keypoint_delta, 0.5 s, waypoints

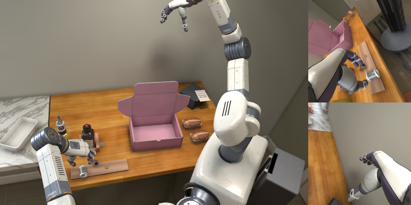R 136 545 1050, 0 100 0, -85 0 52, 96, tips 15 -12 123, 21 106 124, 4 106 125, -13 107 122, -28 104 102. L -215 952 590, -3 100 9, -94 0 -35, 47, tips 15 -16 124, 24 -78 125, 6 -77 125, -10 -40 66, -22 -39 60. Base. Camera 1900, 6 70 71, 100 -9 0

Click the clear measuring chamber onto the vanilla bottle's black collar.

R500500500 L500526499499499506501499499t500501500i500500500m500500500l500500500 B500500500
